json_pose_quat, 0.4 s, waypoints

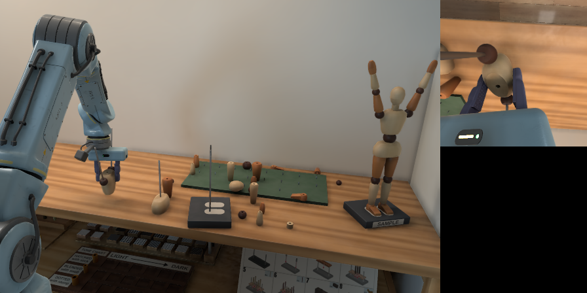R 567 131 85, -13 -4 -99, -26 97 0, 42. Camera -297 -430 541, 91 22 -34, 24 -97 2
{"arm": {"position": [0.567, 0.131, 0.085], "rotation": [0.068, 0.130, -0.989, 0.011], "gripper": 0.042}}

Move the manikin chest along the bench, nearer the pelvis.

{"arm": {"position": [0.567, 0.131, 0.074], "rotation": [0.067, 0.130, -0.989, 0.011], "gripper": 0.035}}
